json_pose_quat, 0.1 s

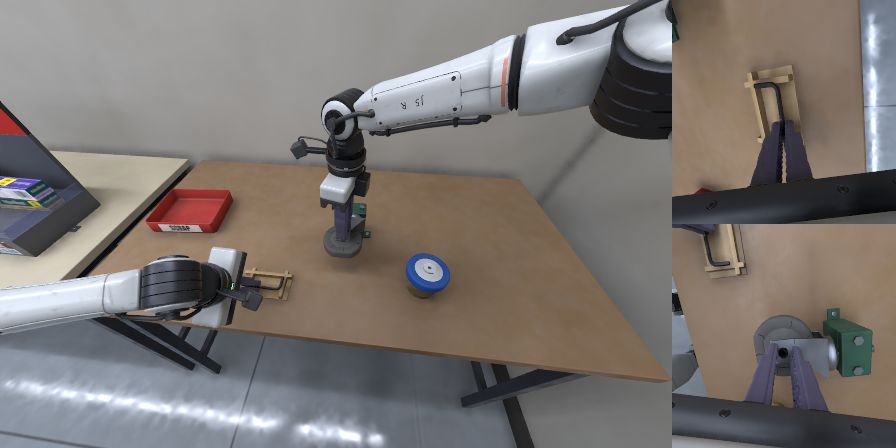R 509 -18 126, 0 0 -100, 93 -36 0, 18. L 423 195 25, 47 -6 -88, -87 13 -48, 5. Base. Head 0 46. Camera 151 0 520, 69 0 -72, 0 -100 0
{"right": {"position": [0.509, -0.018, 0.126], "rotation": [0.001, 0.826, 0.564, -0.002], "gripper": 0.018}, "left": {"position": [0.423, 0.195, 0.025], "rotation": [0.165, -0.636, 0.732, -0.183], "gripper": 0.005}, "base": [0.000, 0.000, 0.000], "head": [-0.001, 0.804]}

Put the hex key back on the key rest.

{"right": {"position": [0.508, -0.018, 0.126], "gripper": 0.007}, "left": {"position": [0.422, 0.195, 0.025], "rotation": [0.165, -0.636, 0.731, -0.183], "gripper": 0.020}, "head": [0.000, 0.804]}
